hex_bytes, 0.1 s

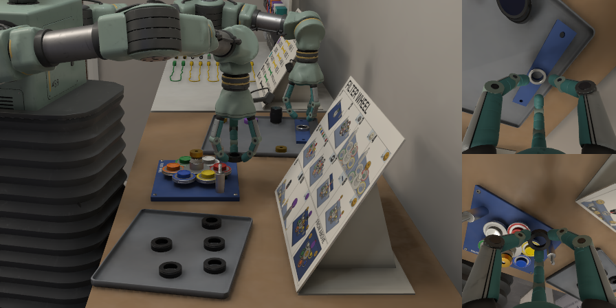R 12 493 1397, 0 100 0, 5 0 -100, 32, tips 0 -23 146, 21 13 146, -22 13 146. L 210 516 1797, 0 100 0, 56 0 83, 37, tips 0 27 147, 23 -13 146, -22 -13 146. Base. Camera 573, 0 33 94, 100 -1 0

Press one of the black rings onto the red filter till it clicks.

7AC7AF805806803805E01800800800800800800800800800800800800800800800BD9800800800800800800800800800800800800
